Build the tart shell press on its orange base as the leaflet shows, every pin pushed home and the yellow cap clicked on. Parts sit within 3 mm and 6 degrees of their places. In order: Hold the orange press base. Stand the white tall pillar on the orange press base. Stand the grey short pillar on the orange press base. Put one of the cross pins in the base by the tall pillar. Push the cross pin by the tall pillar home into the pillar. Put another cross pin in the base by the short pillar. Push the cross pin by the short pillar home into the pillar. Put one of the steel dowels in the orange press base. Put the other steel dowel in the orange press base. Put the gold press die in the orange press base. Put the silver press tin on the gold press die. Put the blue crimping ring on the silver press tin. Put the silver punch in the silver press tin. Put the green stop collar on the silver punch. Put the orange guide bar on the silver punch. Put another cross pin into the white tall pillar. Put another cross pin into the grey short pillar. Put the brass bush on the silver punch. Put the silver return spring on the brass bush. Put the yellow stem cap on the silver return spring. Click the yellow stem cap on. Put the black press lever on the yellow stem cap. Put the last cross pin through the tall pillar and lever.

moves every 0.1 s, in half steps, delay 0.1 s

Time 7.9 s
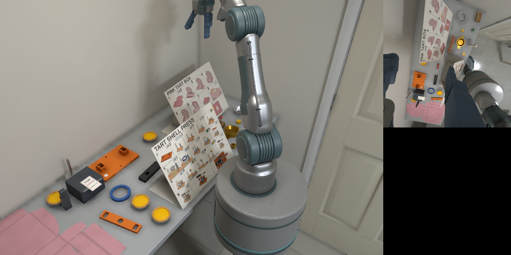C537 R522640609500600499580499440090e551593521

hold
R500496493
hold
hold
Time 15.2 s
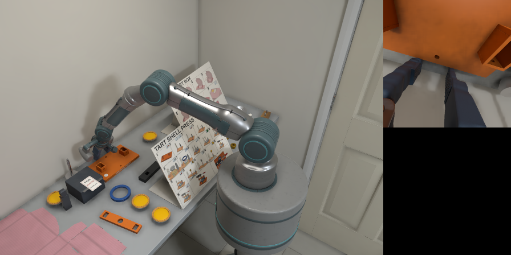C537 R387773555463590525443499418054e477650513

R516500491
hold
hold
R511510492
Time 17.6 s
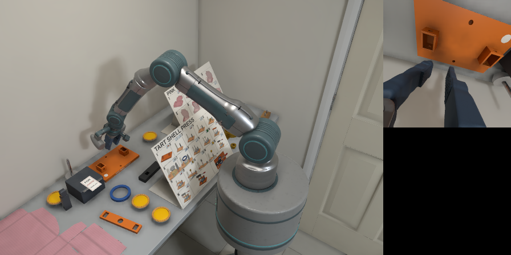C537 R409755559466591523440498420032e492625515

R605440525495502494500
R605442527494502495500
R606442529493502495500
R605442529495502494500
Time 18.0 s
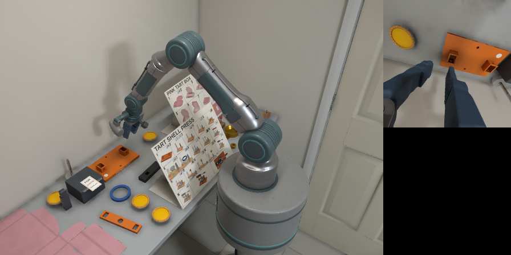C537 R428744564469593521439497421032e503614517

R605442531494502492500
R604444534494502492500
R607448537495502494500
R606450537495502494500
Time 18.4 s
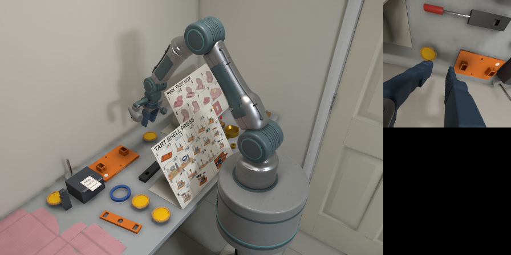C537 R451732571473595517438496422032e519603518

R607450538494502492500
R607452541494502492500
R609456542494502492500
R609458542494504492500
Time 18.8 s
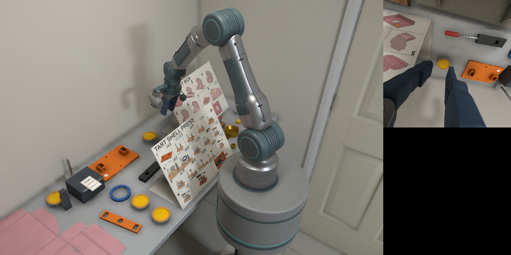C537 R474722579476596513437495423032e534596518

R610460543495504491500
R611464542495502491500
R614468541494502490500
R617474538495504488500
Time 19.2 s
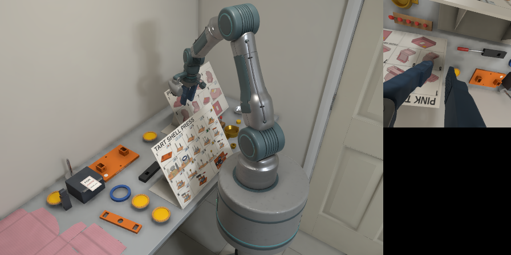C537 R497714589481598510435495424032e545592518

R618482534495504488500
R620488531496504490500
R622498524496504490500
R624506516495504488500
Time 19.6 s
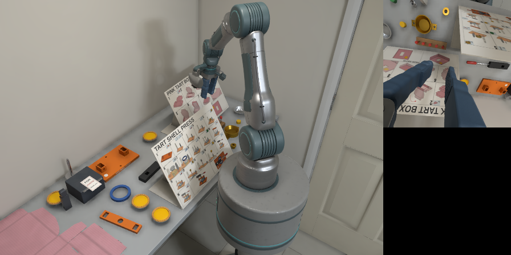C537 R522711596488599506433496426032e553591519

R623518505495504489500
R622528497496504490500
R619538488496504490500
R613544481497504491500
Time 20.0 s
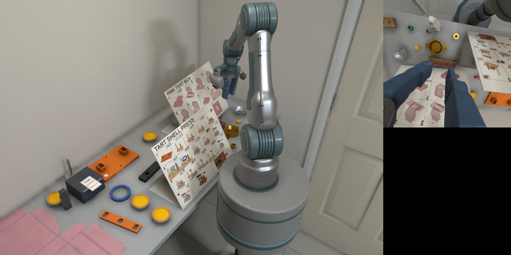C537 R551716598495600502430498429032e563592523

R603548476499502493500
R590548474
R565536480
R539524486
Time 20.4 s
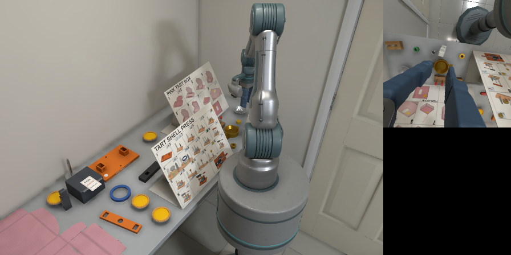C537 R570725594498600501429500430032e568594526

R517510491
R506502497500500497500
hold
hold
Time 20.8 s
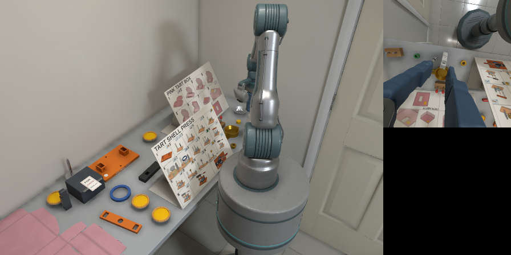C537 R575728592499600501429500430032e570594527

R501512499500502500500
R501526499500504500500
R501538499499504499500
R500542500
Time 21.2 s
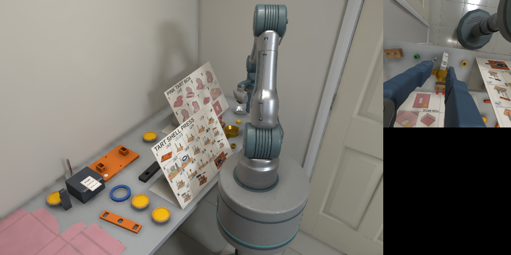C537 R575732593500600501428500431032e571597532

R500546497500502500500
R503546497
R503544497
R501538499
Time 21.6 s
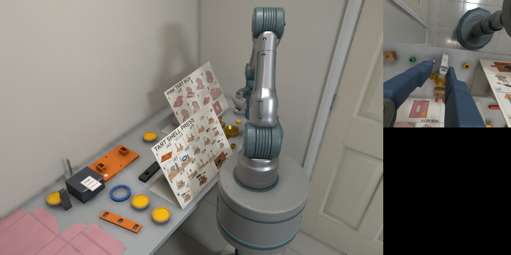C537 R575743593500600500427500432032e571602539

R501528499
R503516500500500500468
R504506498
R503500497
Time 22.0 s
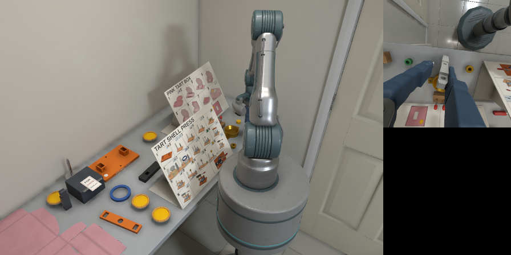C537 R575748593500600500427500432031e571604542

hold
R500496497
R500488497
R499474499
